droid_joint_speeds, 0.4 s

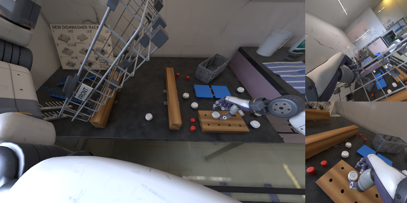R joints 52 69 -59 112 89 -49 12, 498 -222 51, -16 31 -94, 87 50 2, 29, tips 15 16 124, 15 77 125, 6 43 74, -10 40 66, -21 39 59. L joints 101 55 -59 84 139 -69 -35, 527 190 478, 16 -59 -79, -20 77 -61, 0, tips 15 -43 123, 23 -49 125, 6 -45 122, -10 -43 56, -22 -42 51. Torso joints 568. Base. Camera 124 22 513, 59 17 -79, 28 -96 0

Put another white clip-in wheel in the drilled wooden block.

[0.22, -0.11, 0.04, 0.23, -0.20, -0.26, 0.38, 0.65, 0.000, -0.008, 0.000, 0.001, 0.006, 0.000, 0.000, 0.000, 0.000, 0.000, 0.000, 0.000, 0.000, 0.000, 0.000, 0.00, 0.00, 0.00, 0.00, 0.00, 0.00, 0.00, 1.00, 0.000, 0.000, 0.000, 0.000, 0.000, 0.000, 0.000, 0.000, 0.000, 0.000, 0.000, 0.000, 0.000, 0.000, 0.000, 0.001, 0.000, 0.000, 0.000]
